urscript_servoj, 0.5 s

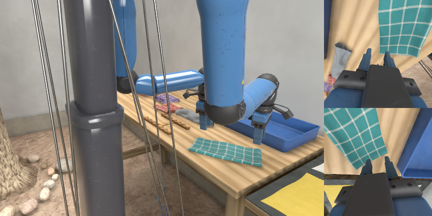R joints -17 6 91 1 -89 -95, 485 -90 73, 13 6 -99, 92 37 14, 38. L joints -21 -7 106 -6 -92 -48, 400 119 73, 13 6 -99, -92 -37 -14, 38. Torso joints 786. Base. Camera -290 -582 478, 52 79 -32, 84 -54 1
servoj([-0.2904, 0.0982, 1.5953, 0.0213, -1.5507, -1.6606]) # right
rq_move(152) # right
servoj([-0.3587, -0.1276, 1.8425, -0.0988, -1.6087, -0.8393]) # left
rq_move(153) # left
set_torso([0.786])
set_base([0.000, 0.000, 0.0000])

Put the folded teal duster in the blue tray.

servoj([-0.2791, 0.0280, 1.6878, -0.0072, -1.6012, -1.4055]) # right
servoj([-0.3934, -0.0047, 1.7214, -0.0526, -1.6022, -1.0743]) # left
rq_move(145) # left
set_base([0.000, 0.000, 0.0001])
